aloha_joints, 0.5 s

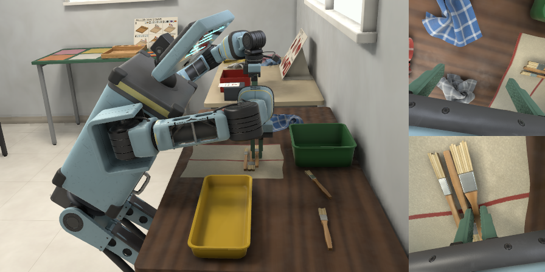R joints 135 6 -95 96 99 -84 -1, 448 52 26, 0 1 -100, 100 1 0, 13. L joints 153 65 -91 112 111 -108 51, 440 333 180, 0 0 -100, 0 -100 0, 110. Torso joints 271. Base. Camera 466 -1376 645, -13 93 -35, 99 12 -6
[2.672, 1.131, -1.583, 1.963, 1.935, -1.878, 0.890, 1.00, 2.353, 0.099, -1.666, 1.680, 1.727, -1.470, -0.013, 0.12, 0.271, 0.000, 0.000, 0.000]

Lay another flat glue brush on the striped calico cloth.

[2.672, 1.131, -1.583, 1.963, 1.935, -1.878, 0.889, 1.00, 2.353, 0.099, -1.666, 1.679, 1.728, -1.470, -0.013, 0.29, 0.271, 0.000, 0.000, 0.000]
